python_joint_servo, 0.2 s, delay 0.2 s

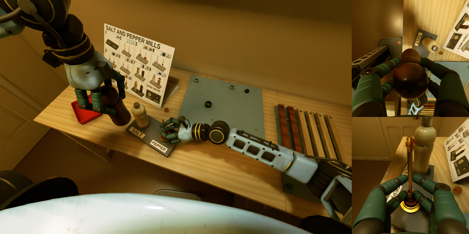R joints 36 37 -75 109 79 -24 52, 376 92 88, 12 90 -41, 99 -13 0, 7, tips 19 -12 131, 19 11 131, -19 13 132, -19 -13 132. L joints 127 67 -100 132 -63 97 59, 327 209 321, 0 -3 -100, 99 -13 1, 35, tips 19 26 131, 19 -26 131, -19 -26 131, -19 27 131. Torso joints 782. Base. Camera 122 10 608, 53 7 -84, 13 -99 0
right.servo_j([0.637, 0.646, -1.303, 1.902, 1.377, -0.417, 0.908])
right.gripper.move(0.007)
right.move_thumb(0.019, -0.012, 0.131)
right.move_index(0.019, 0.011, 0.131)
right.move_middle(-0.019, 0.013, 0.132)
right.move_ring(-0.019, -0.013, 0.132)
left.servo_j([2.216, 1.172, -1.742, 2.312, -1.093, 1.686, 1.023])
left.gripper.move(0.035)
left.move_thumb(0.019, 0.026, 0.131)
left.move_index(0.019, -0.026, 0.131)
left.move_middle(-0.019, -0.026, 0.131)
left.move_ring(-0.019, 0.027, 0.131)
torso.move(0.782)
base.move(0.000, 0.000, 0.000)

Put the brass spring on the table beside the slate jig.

right.servo_j([0.738, 0.688, -1.237, 2.079, 1.251, -0.539, 1.200])
right.move_middle(-0.019, 0.008, 0.131)
right.move_ring(-0.019, -0.008, 0.131)
left.servo_j([2.217, 1.172, -1.741, 2.312, -1.092, 1.687, 1.023])
left.gripper.move(0.020)
left.move_thumb(0.018, 0.017, 0.129)
left.move_index(0.020, -0.009, 0.126)
left.move_middle(-0.018, -0.007, 0.125)
left.move_ring(-0.018, 0.007, 0.125)
